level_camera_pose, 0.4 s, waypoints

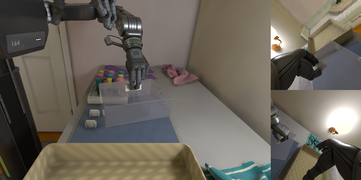R -91 9 285, 0 100 0, 99 0 -13, 81, tips 13 -10 103, 18 89 104, 3 90 105, -11 90 102, -24 88 86. L 2 200 452, 2 100 -3, -29 3 96, 10, tips 13 -28 104, 20 -51 105, 5 -51 105, -8 -34 49, -18 -33 44. Base. Camera 1143, 2 43 90, 100 -5 0
R477502321500600500599500487081t500500500i500500500m500500500r500500500l500500500 L500550363502600497471503596010t500500500i500500500m500500500r500500500l500500500 B500500500

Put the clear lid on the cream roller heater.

L493541378502600497439504579000t502485495i499507498m500507497r499499499l500499499
